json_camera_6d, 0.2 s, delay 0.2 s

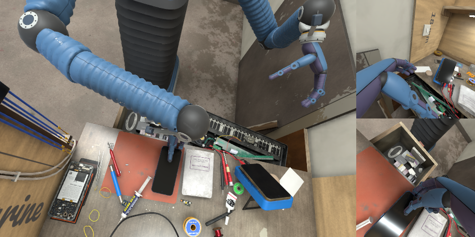R -25 123 640, -24 81 54, 6 -55 84, 28, tips 15 22 144, 24 65 143, 6 65 142, -9 31 70. L 356 -91 589, -59 75 31, -77 -63 6, 116, tips 15 27 139, 23 -111 142, 6 -111 142, -11 -111 137. Camera 669, 16 -36 -92
{"right": {"position": [-0.025, 0.123, 0.640], "rotation": [-0.970, -0.231, -0.078, 0.063, -0.546, 0.836], "gripper": 0.028, "thumb": [0.015, 0.022, 0.144], "index": [0.024, 0.065, 0.143], "middle": [0.006, 0.065, 0.142], "ring": [-0.009, 0.031, 0.070]}, "left": {"position": [0.356, -0.091, 0.589], "rotation": [-0.239, 0.209, -0.948, -0.775, -0.630, 0.056], "gripper": 0.116, "thumb": [0.015, 0.027, 0.139], "index": [0.023, -0.111, 0.142], "middle": [0.006, -0.111, 0.142], "ring": [-0.011, -0.111, 0.137]}}

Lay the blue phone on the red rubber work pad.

{"right": {"position": [-0.022, 0.109, 0.646], "rotation": [-0.970, -0.231, -0.076, 0.063, -0.543, 0.837], "gripper": 0.027, "thumb": [0.015, 0.021, 0.144], "index": [0.023, 0.064, 0.142], "middle": [0.006, 0.065, 0.142], "ring": [-0.009, 0.031, 0.070]}, "left": {"position": [0.356, -0.091, 0.589], "rotation": [-0.240, 0.209, -0.948, -0.775, -0.629, 0.057], "gripper": 0.116, "thumb": [0.015, 0.027, 0.139], "index": [0.023, -0.111, 0.142], "middle": [0.006, -0.111, 0.142], "ring": [-0.011, -0.111, 0.137]}}
